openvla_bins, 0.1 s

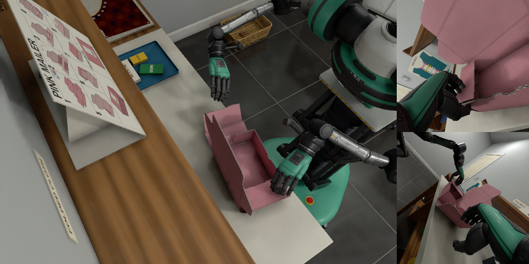R 78 -144 1244, -16 87 47, 31 50 -81, 52, tips 15 13 124, 21 80 125, 4 80 125, -12 80 122, -27 83 109. L 273 173 1067, -8 78 62, 73 -37 57, 40, tips 14 -22 124, 20 -80 125, 4 -73 125, -13 -71 122, -28 -73 109. Base. Camera 1884, 1 -51 -86

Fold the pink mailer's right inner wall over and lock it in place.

128 132 133 128 128 128 138 128 128 128 128 128 128 128 128 128 128 128 128 128 128 128 128 128 128 128 128 128 100 128 128 128 128 128 128 128 128 128 128 128 128 128 128 128 128 128 128
